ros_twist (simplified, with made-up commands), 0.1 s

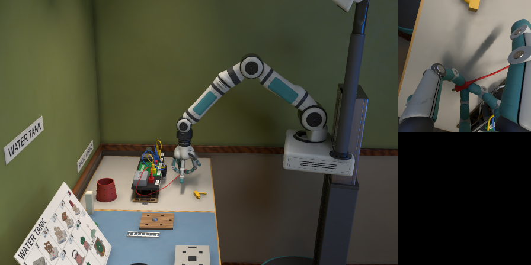R 630 79 51, -1 0 -100, 99 -15 -1, 11, tips 0 -13 131, 110 -35 131, 8 11 132, -7 11 131, -109 -35 133. Base. Camera 165 1856 902, 21 -92 -33, -97 -23 3

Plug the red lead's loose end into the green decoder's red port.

twist: {linear: {x: -0.106, y: 0.080, z: 0.061}, angular: {x: 0.02, y: 0.01, z: -0.19}}
gripper: {position: 0.000}
thumb: {thumb_x: 0.000, thumb_y: 0.000, thumb_z: 0.000}
index: {index_x: 0.000, index_y: 0.000, index_z: 0.000}
middle: {middle_x: 0.000, middle_y: 0.000, middle_z: 0.000}
ring: {ring_x: 0.000, ring_y: 0.000, ring_z: 0.000}
little: {little_x: -0.011, little_y: -0.006, little_z: -0.018}
cmd_vel: {linear: {x: 0.000, y: 0.000}, angular: {z: 0.00}}
